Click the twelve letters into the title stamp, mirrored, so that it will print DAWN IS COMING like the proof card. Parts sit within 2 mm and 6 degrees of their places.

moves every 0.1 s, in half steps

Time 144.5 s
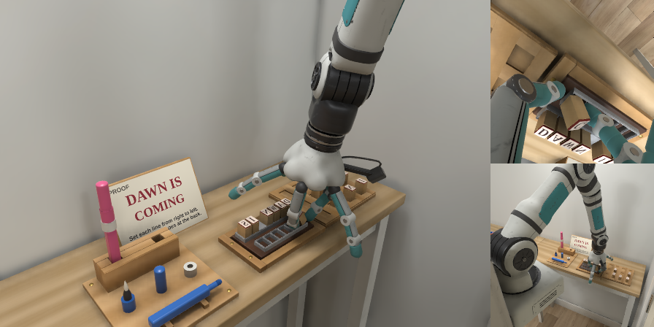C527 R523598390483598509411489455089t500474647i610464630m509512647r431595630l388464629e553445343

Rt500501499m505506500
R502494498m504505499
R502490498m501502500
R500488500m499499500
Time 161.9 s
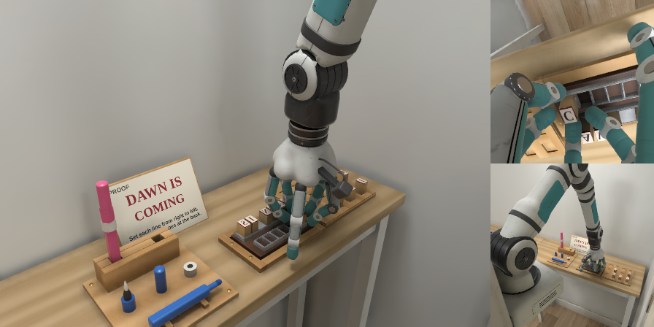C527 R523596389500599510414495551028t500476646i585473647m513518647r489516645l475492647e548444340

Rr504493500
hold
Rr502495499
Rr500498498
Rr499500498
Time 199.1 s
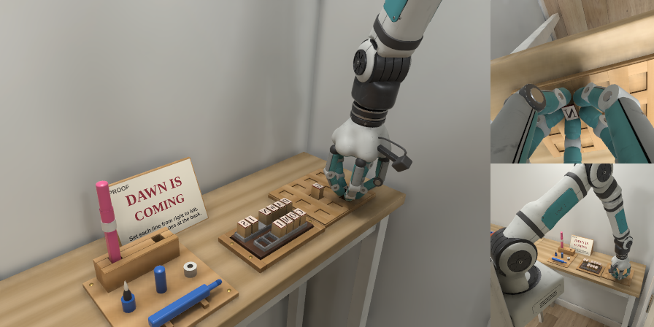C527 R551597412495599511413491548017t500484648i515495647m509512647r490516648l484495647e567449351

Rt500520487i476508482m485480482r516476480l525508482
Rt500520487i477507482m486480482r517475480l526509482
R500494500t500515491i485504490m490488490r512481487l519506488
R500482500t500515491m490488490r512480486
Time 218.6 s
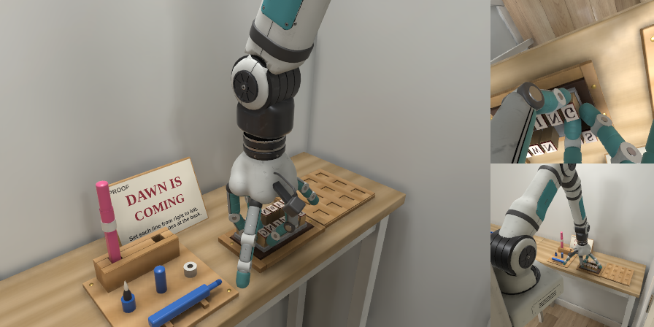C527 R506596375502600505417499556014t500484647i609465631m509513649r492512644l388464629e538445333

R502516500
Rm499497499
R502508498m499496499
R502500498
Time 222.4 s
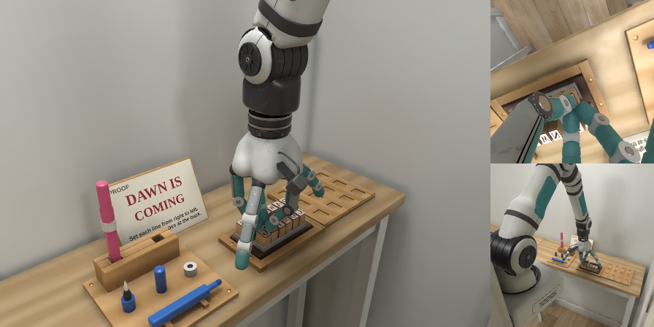C527 R507589373500600500420500559003t500492647i612464629m507508648r494506647l391464631e542440331

hold
hold
R504498499
hold
R504498499
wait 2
R501504508500512500500
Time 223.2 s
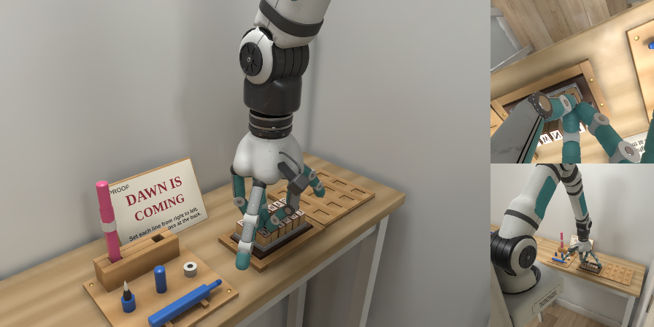C527 R507589373500600500420500560002t500492647i612464629m507508648r494506647l391464631e542440331

R500510514500522500500
R500512512500516500500
R501512504
R502510500
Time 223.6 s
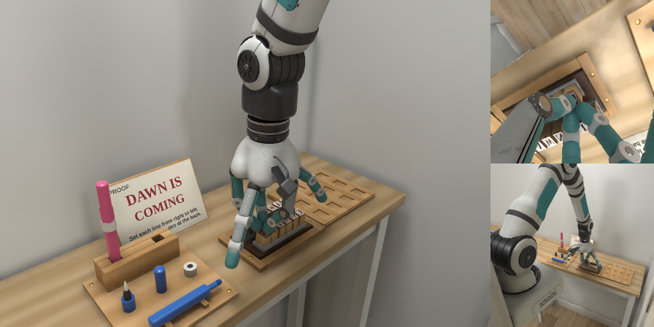C527 R507592376500600500426500568002t500492647i612464629m507508647r494506647l391464631e541442333

R502508500m497498499
R502512500m495497498
R502514498
R504518497m494498498
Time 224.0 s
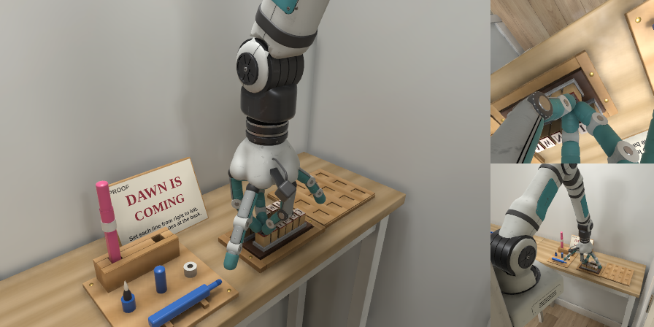C527 R506592376500600501426499568001t500492647i612464629m506506647r494505646l391464631e540443334

R506522497m493498498
R506524497m492499497r503504500
R506522497t500501499m491499497r504505500
R506514497m490500497r502503501
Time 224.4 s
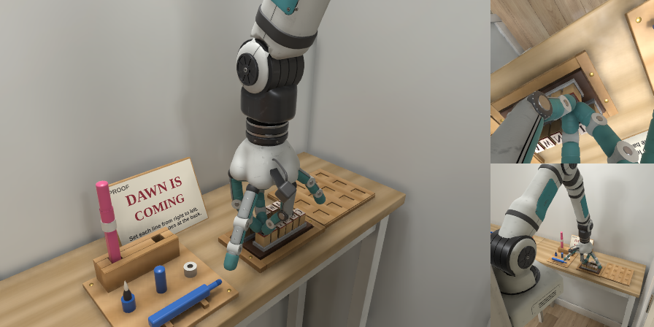C527 R506592376500600501426499568000t500492646i612464629m505506646r494505646l391464631e540444334

R506504497t500501500m489500497r502502501
R506494497
R506486497t500500501m500501500r502501500
R504486497
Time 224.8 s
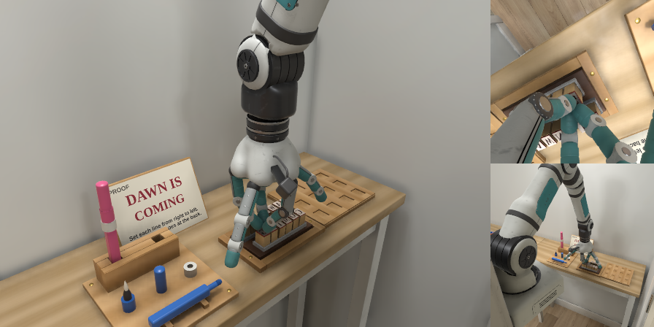C527 R507591376500600500426500568002t500492647i612464629m505508647r492506647l391464631e541442333

Rt500499500m501498499r504500499
Rm499499499
hold
R507498503
R527496520
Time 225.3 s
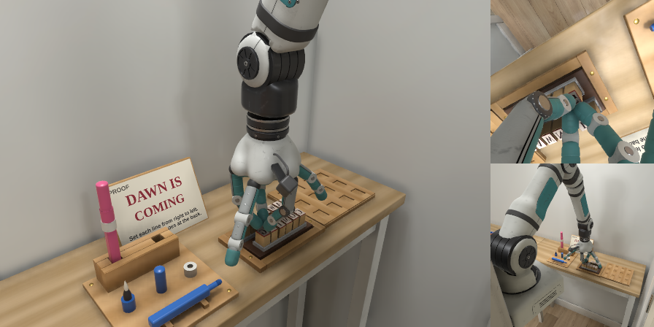C527 R507590376500600500426500568002t500492647i612464629m506507647r493506647l391464631e541442333

R548496536
R538502529
R516510510
R500512500
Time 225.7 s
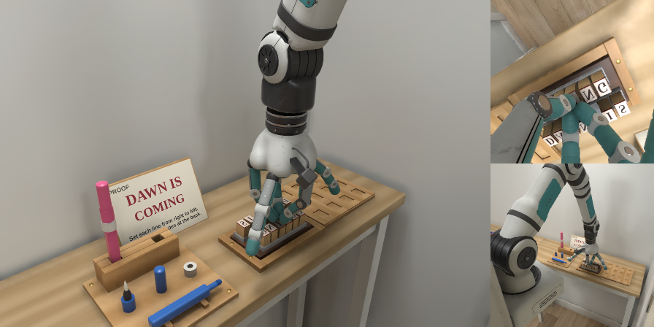C527 R514591381500600500426500568002t500492647i612464629m506508647r493506647l391464631e545443336

R498510500
R502510500
R504514497m497500500r504503500
R504518497t500501500r505504501
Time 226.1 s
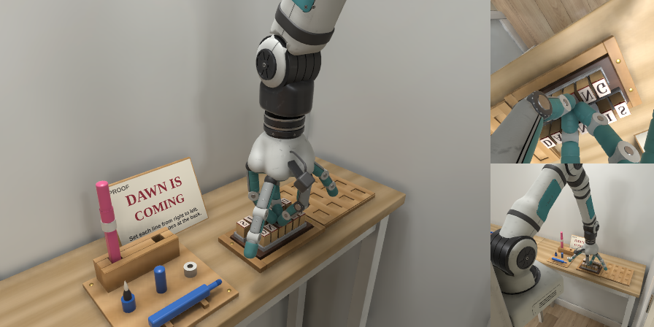C527 R513592382500600501426499567001t500492647i612464629m506506647r493505646l391464631e544443337

R504524497m495500500r507506501
Rt500502500m494500500r508507501
Rm493501499r504504500
R504516497m492501499r502502500
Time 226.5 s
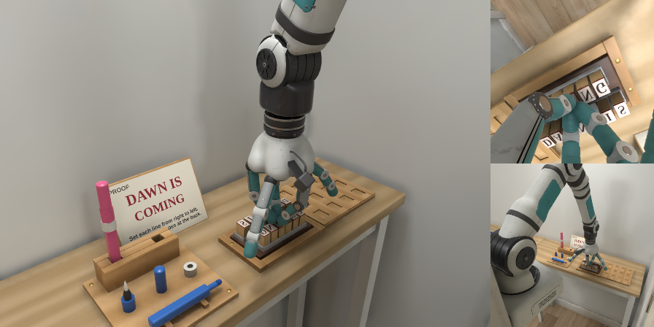C527 R513592382500600501426499567000t500492647i612464629m506506647r494505647l391464631e544444337

R504506497t500502499m492502498r502501500
R504496497
R506488497t500499500m500501500r502501500
R504488497t500499500m500499499
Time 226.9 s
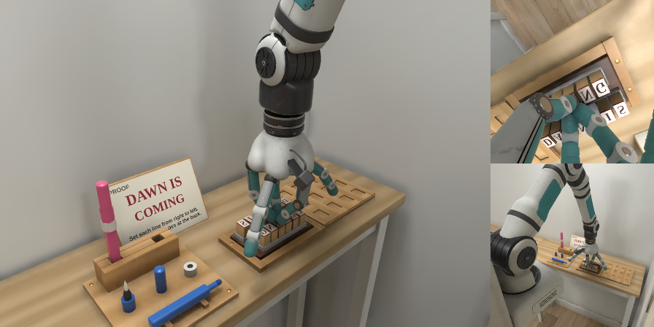C527 R513591382500600500426500567002t500493646i612464629m505508648r492507648l391464631e545443336

hold
R502496500
hold
R502496500
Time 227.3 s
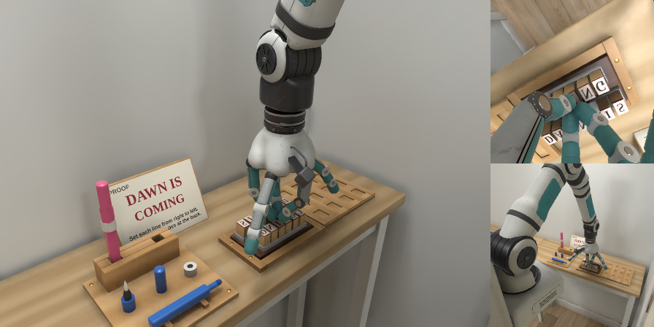C527 R513590382500600500426500568002t500492647i612464629m506507647r493506647l391464631e545442336

R502486500500496500500
R504472499500492500500
R506456497500490500500
R508442497500490500500
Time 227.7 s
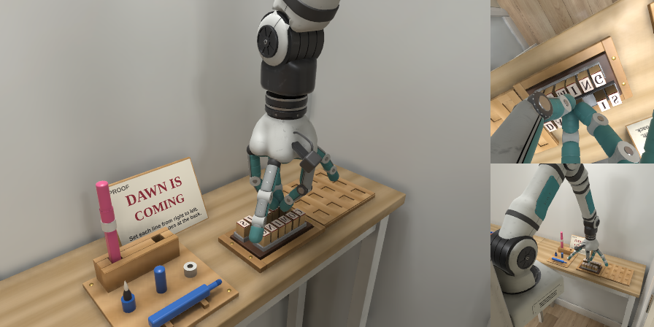C527 R514583381500600500422500563002t500492647i612464629m506507647r493506647l391464631e547438333

R514426498500488500500
R522414497500486500500
R536420495500486500500
R546434493498486500500
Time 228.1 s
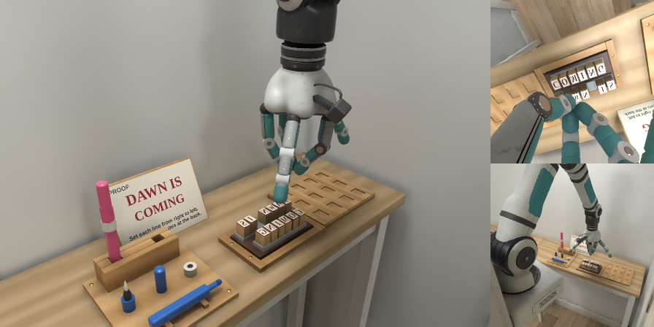C527 R519566381500600501416500555002t500492647i612464629m506507647r493506647l391464631e554428325

R549458493498488500500
R546478493500490500500
R530492496
R512498498500498500500
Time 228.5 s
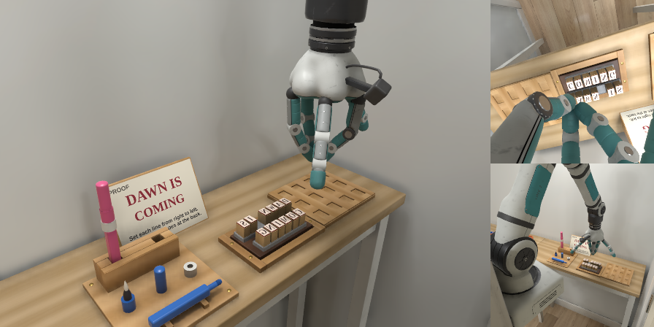C527 R527562380500600500413499550002t500492647i612464629m506507647r493506647l391464631e560423321

hold
hold
Rt500491500m504507501r497508501
Rt500489500
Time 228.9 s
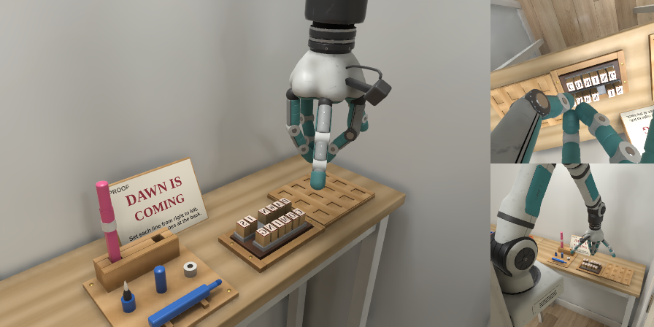C527 R527562380500600500413500549009t500487647i612464629m508510648r492510648l391464631e560423321

Rt500489499m504507500
Rt500489498m505506500r496507500
Rt500486500m505506500r495506500
Rt500483501m505506500r495506500
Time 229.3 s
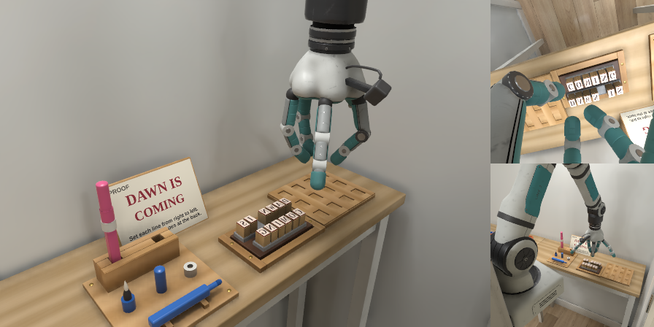C527 R527562380500600500413500549032t500471646i612464629m513518648r487518648l391464631e560423321

Rt500487501m504507499r495506499
Rm504507499r495506499
Rm504506499r496506499
Rm506508500r495507499
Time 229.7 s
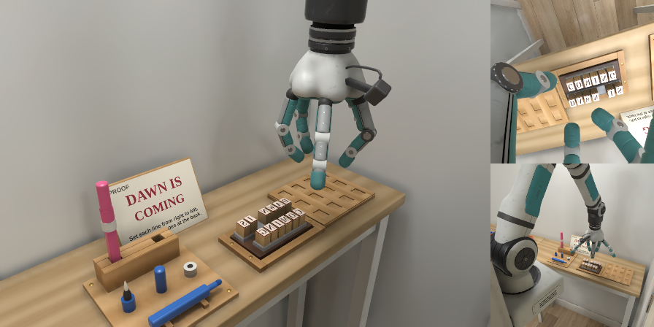C527 R527562380500600500413500549050t500461646i612464629m518525646r482524647l391464631e560423321

Rm506507500r495508500
Rm504505500r496506500
hold
hold
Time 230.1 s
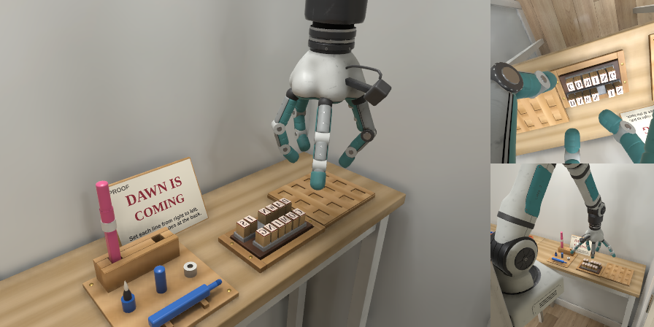C527 R527562380500600500413500549061t500461646i612464629m523531646r478531647l391464631e560423321

hold
hold
hold
hold
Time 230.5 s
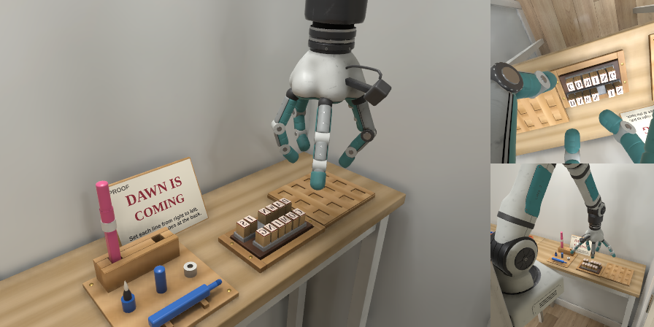C527 R527562380500600500413500549061t500461646i612464629m523531646r478531647l391464631e560423321

hold
hold
hold
hold
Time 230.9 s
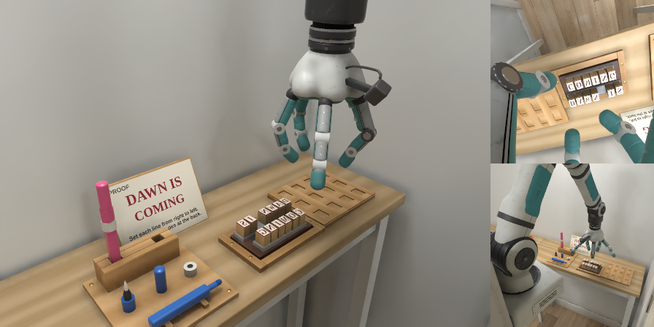C527 R527562380500600500413500549061t500461646i612464629m523531646r478531647l391464631e560423321

done
